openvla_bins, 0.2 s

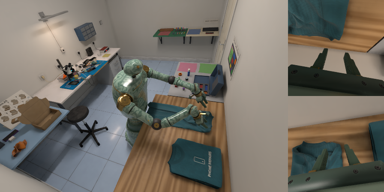R 509 232 1085, 70 61 38, -23 69 -69, 46. L 578 79 1233, 63 73 27, 49 -64 59, 46. Base. Camera 1884, -14 -73 -67

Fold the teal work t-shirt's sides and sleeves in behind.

129 129 127 128 128 128 107 132 129 128 128 127 127 106 128 128 128
